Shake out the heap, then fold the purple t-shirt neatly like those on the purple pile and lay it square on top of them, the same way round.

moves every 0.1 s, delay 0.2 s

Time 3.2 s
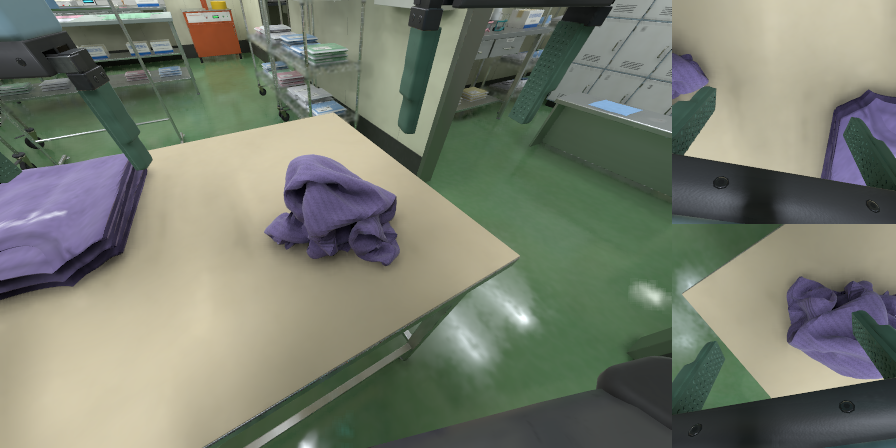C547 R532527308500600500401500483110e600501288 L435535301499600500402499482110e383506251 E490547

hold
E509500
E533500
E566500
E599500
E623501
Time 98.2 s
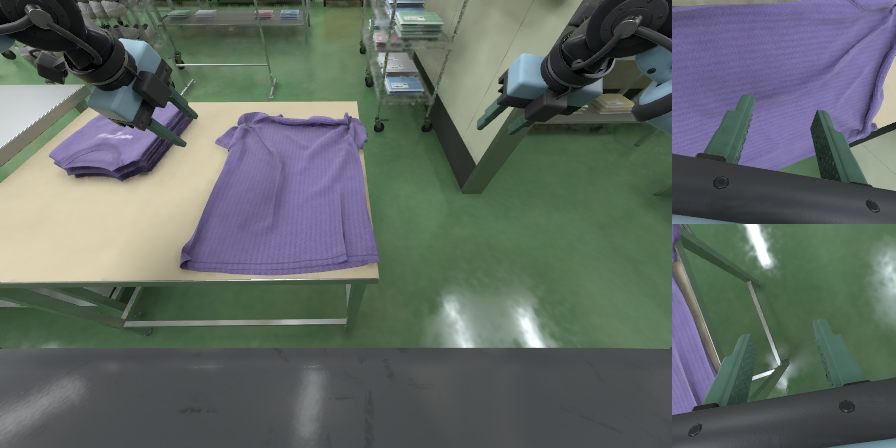C555 R577567352500590545598508484050e625541273 L428567353511591540527458587050e373517270 E500555

B500470500
B500474501
B500479501
B500486500
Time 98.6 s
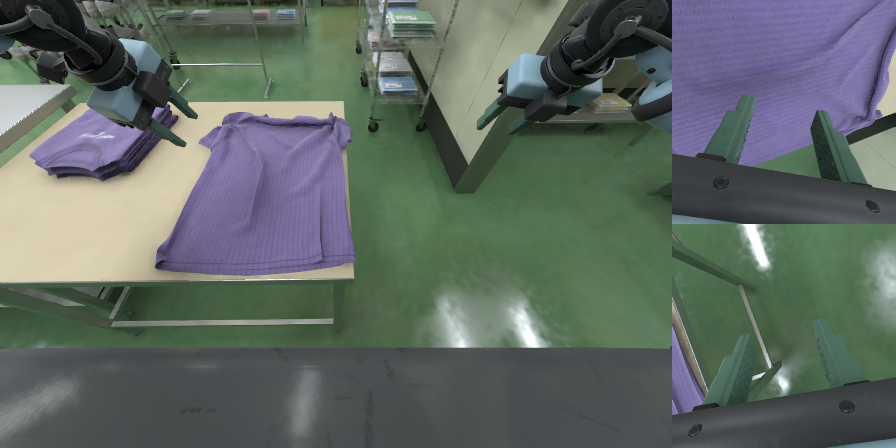C555 R577567352500590544598508484050e625541273 L428567353511591540527458587050e373517270 E500555

B500493500
hold
B500498503
B500496507
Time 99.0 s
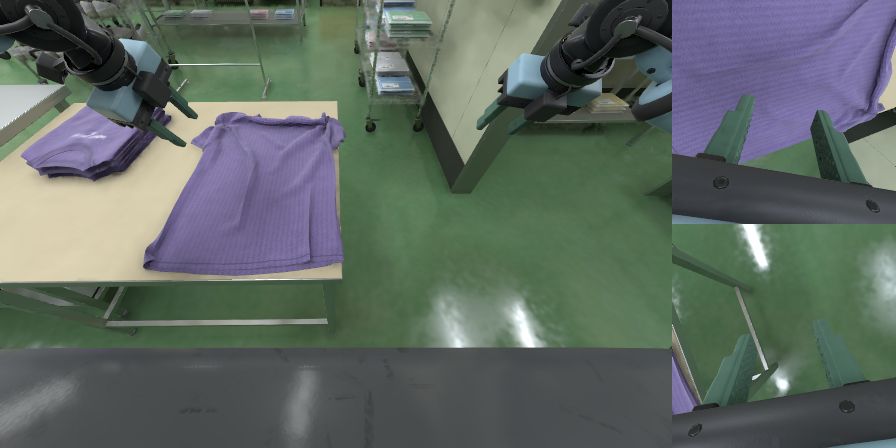C555 R577567352500590544598508484050e626541273 L428567353511591540527458587050e374517270 E500555

B500493511
B500490513
B500488516
B500486520
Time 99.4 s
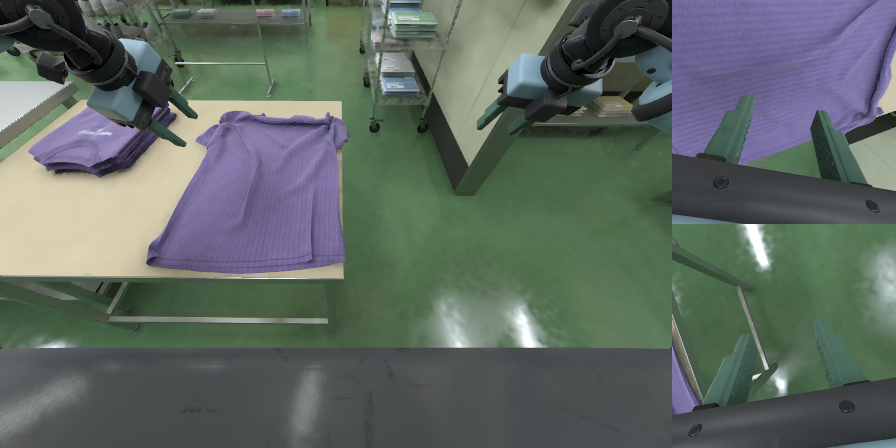C555 R577567352500590544598508484050e627541273 L428567353511591540527458587050e374517270 E500555

B500484523
B500482526
B501480528
B501478531
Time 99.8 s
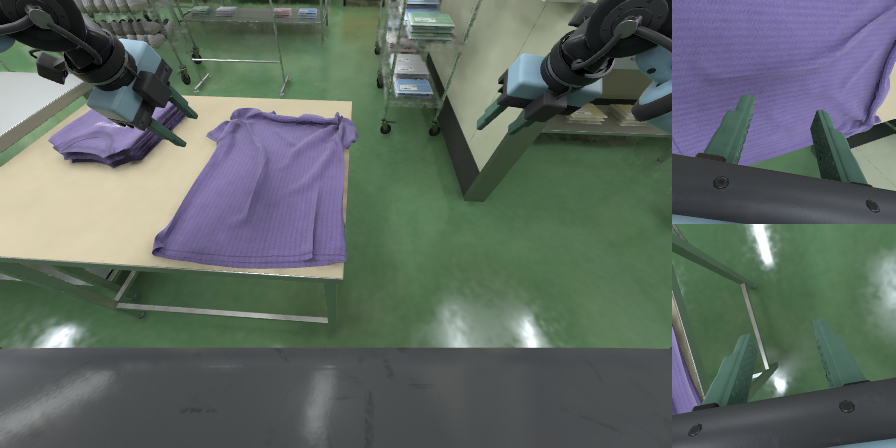C555 R577567352500590544598508484050e627541272 L428567353511591540527458587050e374517271 E500555

B501476534
B501474537
B501473539
B501471542
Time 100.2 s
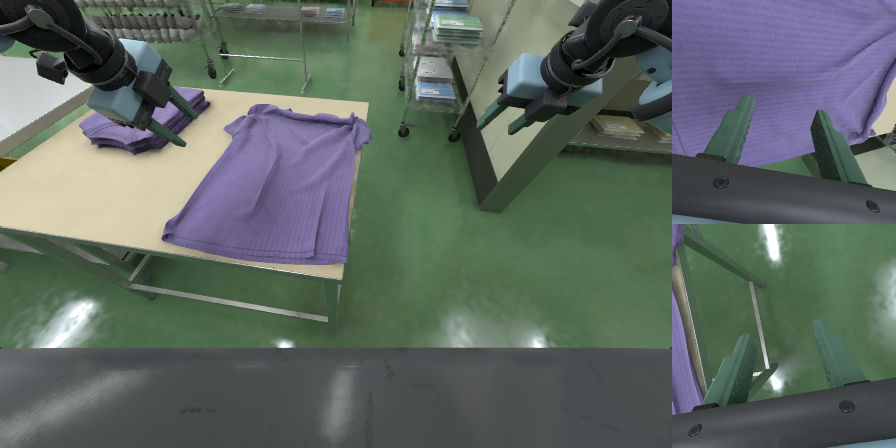C555 R577567352500590544598508484050e626541271 L428567353511591540527458587050e374517271 E500555

B501470544
B501468546
B501467547
B502465549
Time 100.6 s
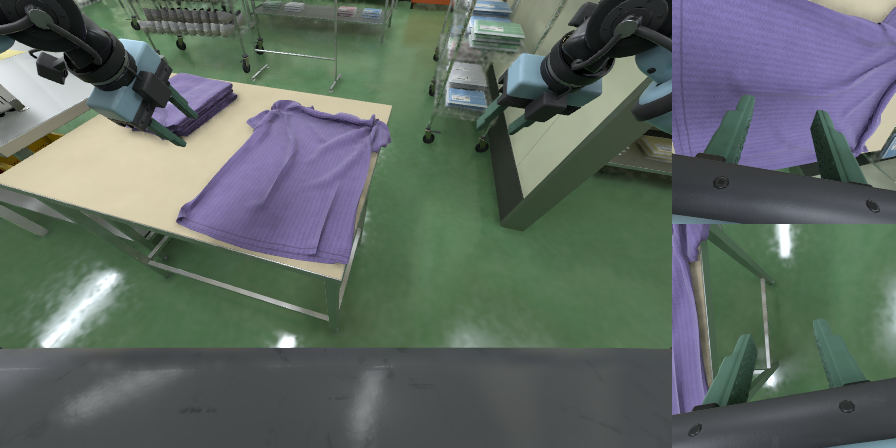C555 R577567352500590544598508484050e626541271 L428567353511591540527458587050e374517272 E500555

B502464551
B502463553
B502463554
B502462555
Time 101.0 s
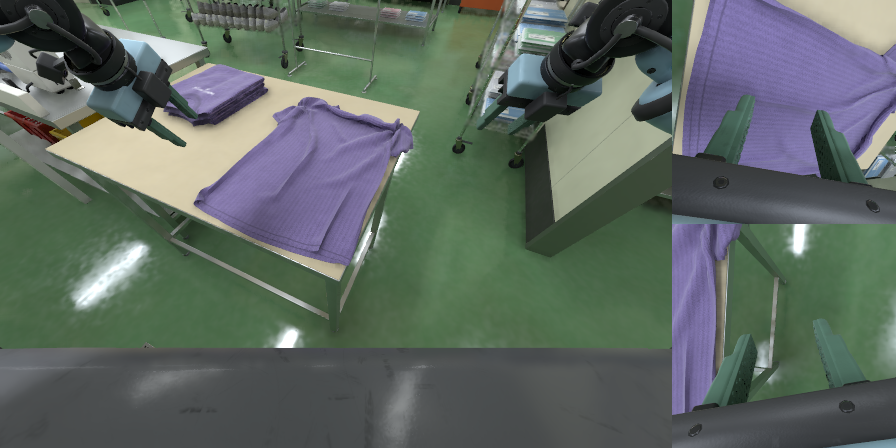C555 R577567352500590544598508484050e626541271 L428567353511591540527458587050e374517272 E500555

B502461556
B502460557
B502460557
B502460557
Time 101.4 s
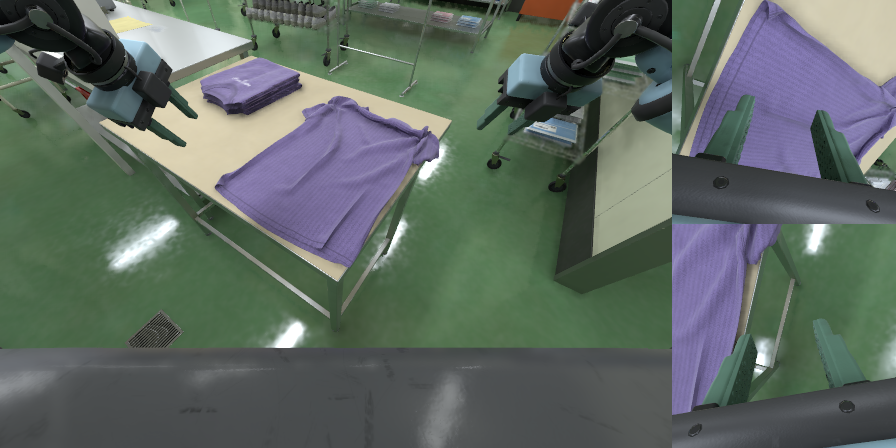C555 R577567352500590544598508484050e626541271 L428567353511591540527458587050e374517272 E500555

B502460558
B502460558
B502460558
B502460557
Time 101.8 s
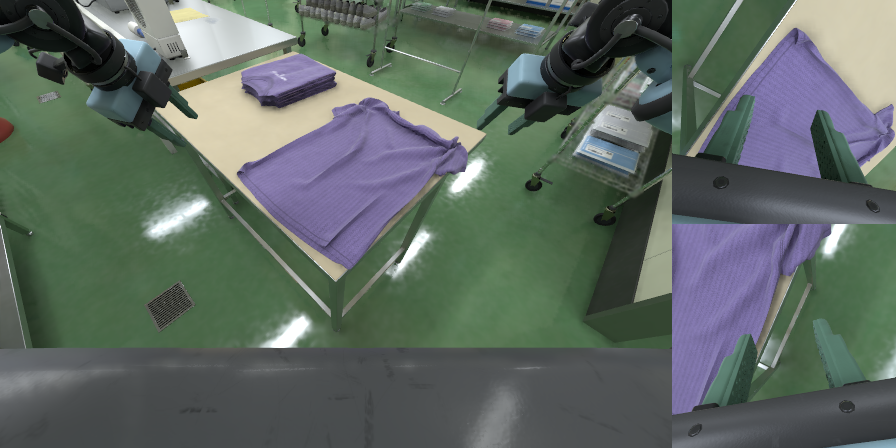C555 R577567352500590544598508484050e626541270 L428567353511591540527458587050e374517273 E500555

B502460556
B502461556
B502462555
B502462554
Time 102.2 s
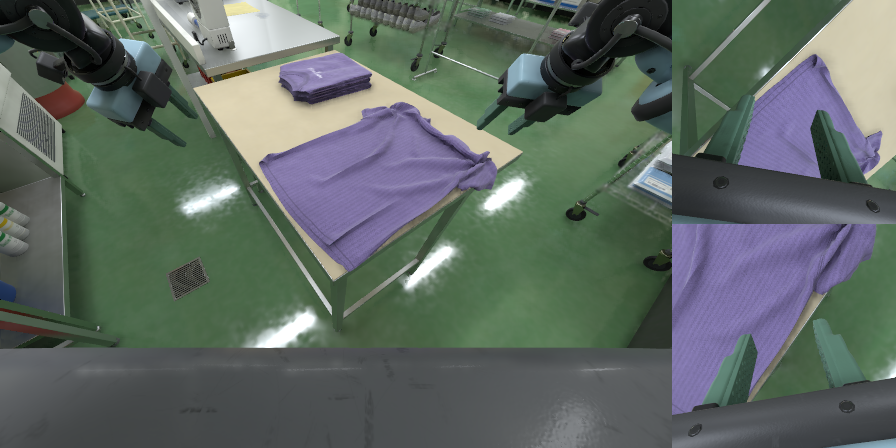C555 R577567352500590544598508484050e626541271 L428567353511591540527458587050e374517272 E500555

B502463553
B502464552
B501465550
B501467548
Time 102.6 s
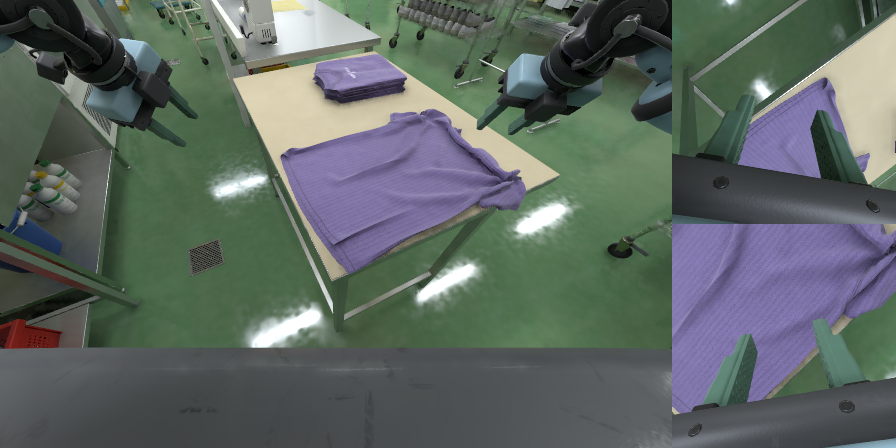C555 R577567352500590544598508484050e626541271 L428567353511591540527458587050e374517272 E500555

B501468546
B501469544
B501471542
B501472539
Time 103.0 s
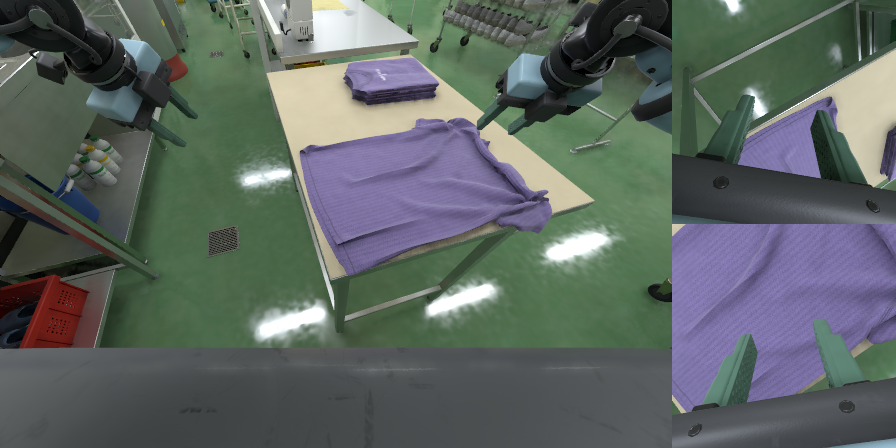C555 R577567352500590544598508484050e626541271 L428567353511591540527458587050e374517272 E500555

B501474537
B501476535
B501478532
B501480529
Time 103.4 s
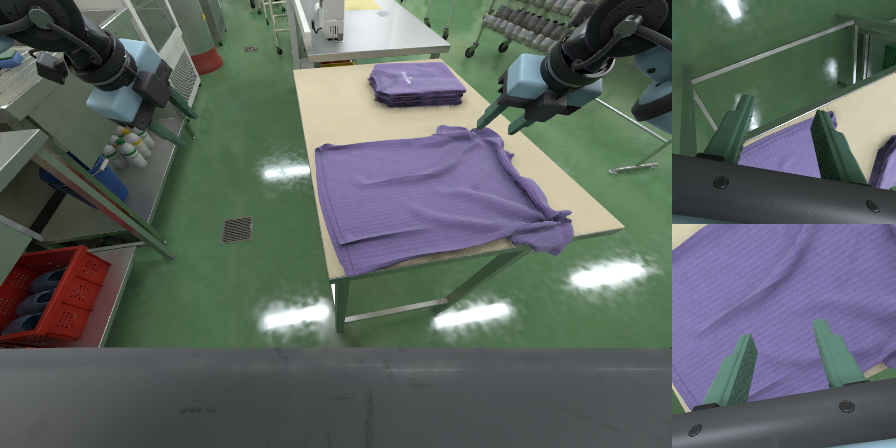C555 R577567352500590544598508484050e626541272 L428567353511591540527458587050e374517271 E500555

B500482526
B500484523
B500485520
B500488517
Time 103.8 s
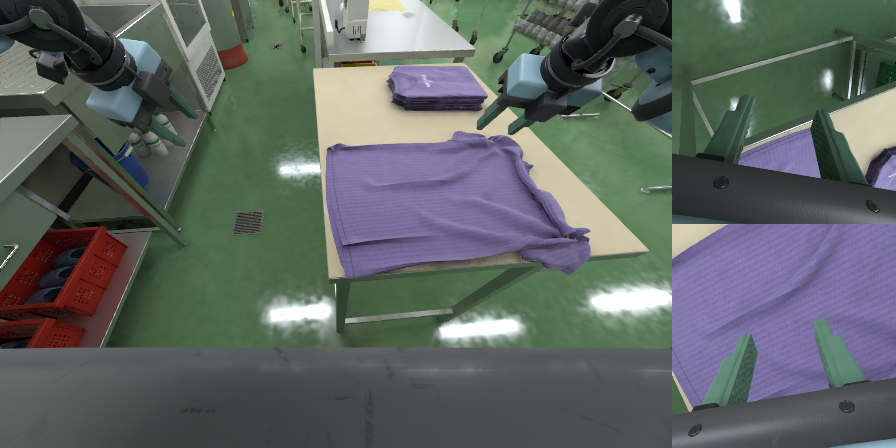C555 R577567352500590544598508484050e626541272 L428567353511591540527458587050e374517271 E500555

B500490514
B500492511
B500495508
B500497504
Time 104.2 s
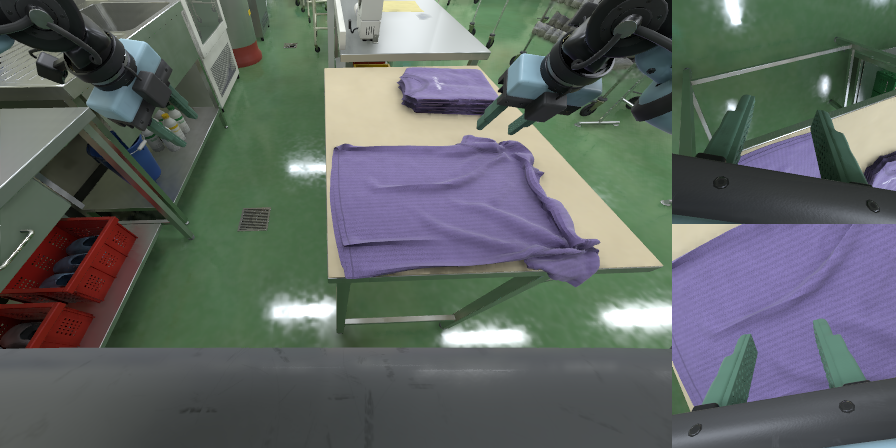C555 R577567352500590544598508484050e626541273 L428567353511591540527458587050e374517270 E500555

hold
B500497500
B500493500
B500488500
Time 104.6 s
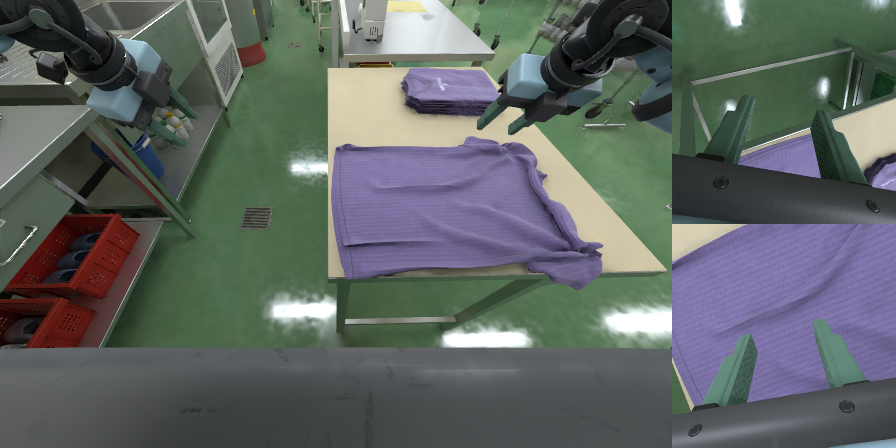C555 R577567352500590544598508484050e627541273 L428567353511591540527458587050e374517270 E500555

B500483500
B500479501
B500475501
B500472500
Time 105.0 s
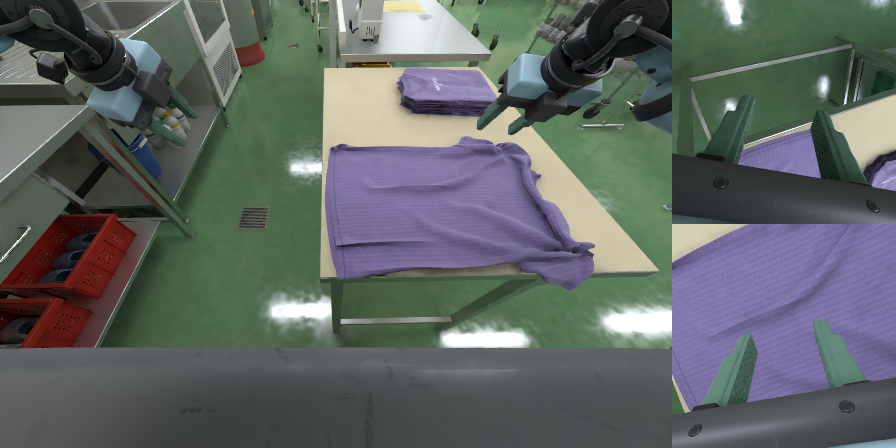C555 R577567352500590544598508484050e626541273 L428567353511591540527458587050e374517270 E500555

B500470500
B500468500
B500465500
B500464500
